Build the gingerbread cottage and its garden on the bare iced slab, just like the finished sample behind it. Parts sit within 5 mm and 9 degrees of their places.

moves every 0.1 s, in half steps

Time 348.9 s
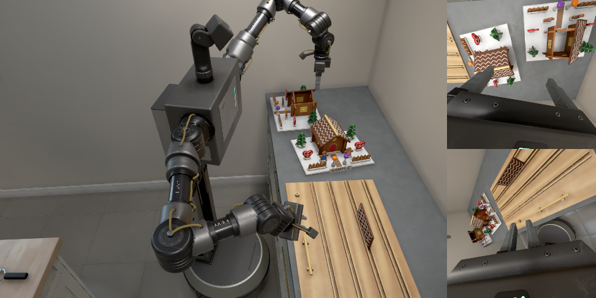C542 R544732408547577544474559424019e452674357 L595717596500600500529500596110e550623632

hold
L499498503
L501498509497502499500
L501496516496504498500
L501496523493506497500
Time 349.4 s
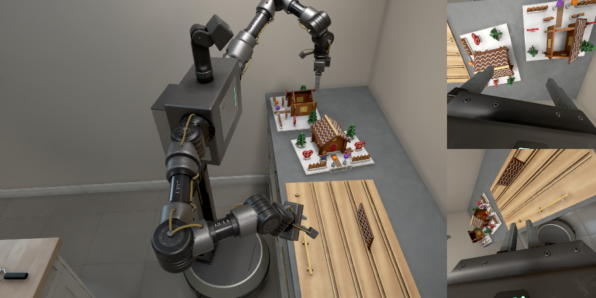C542 R544732408547577544474560424019e452674357 L595716597501600499531501595110e548624634

L500496529493508497500
L500496533491510497500e470510534
L499498539490512495500e464514540
L497500540486514493500e458522549
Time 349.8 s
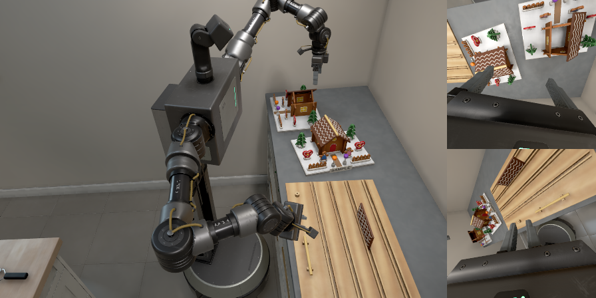C542 R544732408547577544474559424019e452674357 L595715603503600493536505593110e543626641

L496504541483518492500e456532553
L495510539482520490500e456540553
L495516537481524489500e457550554
L495522529478526488500e458558553
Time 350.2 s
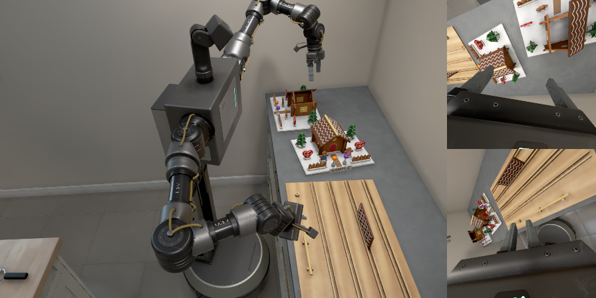C542 R543732408547577544474560424019e452674357 L594717610507598481548514587110e533634652

L495530522476530485500e460572552
L498536511475534483500e464578547
L498542497474540479500
L501548483472544475500
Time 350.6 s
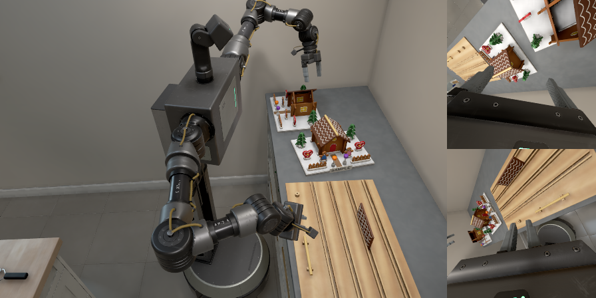C542 R543732408547577544474560424019e452674357 L593724614511591460571521568110e526649661

L508552464472546471500e492610524
L515556445471550466500e504618517
L524564430472554461500e520624501
L533572419476556456500e533618485
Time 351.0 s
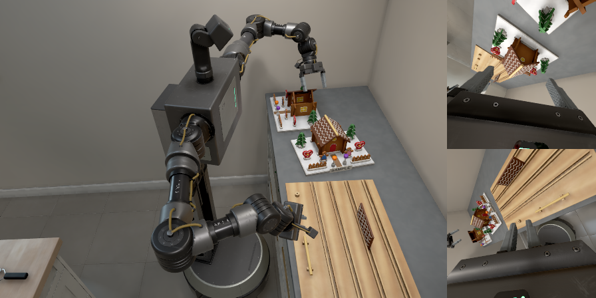C542 R543732408547577544474559424019e452674357 L596735604513578438593512535110e527672665

L538578408480556451500e546618472
L544578395482556447500e554612458
L541578383486554445500e562600448
L540570367488556441500e566590436
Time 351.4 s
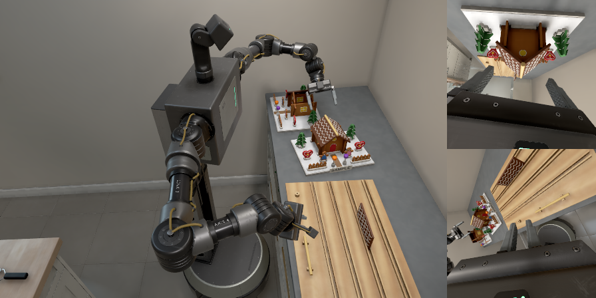C542 R544732408547577544474559424019e452674357 L604751584511564424598481498110e537695657

L537562355491558439500e576580422
L531552346495558437500e579568413
L526542338495560434500e580556403
L542554341497558426500e579548394
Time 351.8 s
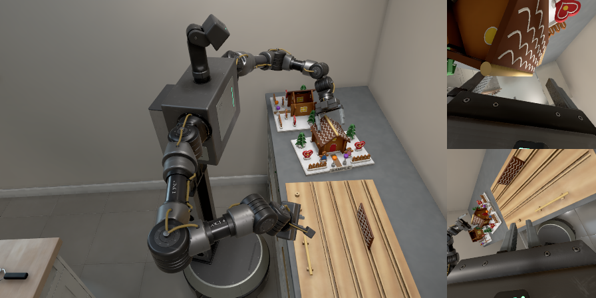C542 R541732408548576544475560424019e452674357 L605757553500556417574444463110e553708640

R523506502 L559562345499558422500e577534388
R536508508 L532520513499498506500 B500500500
L526520511
hold
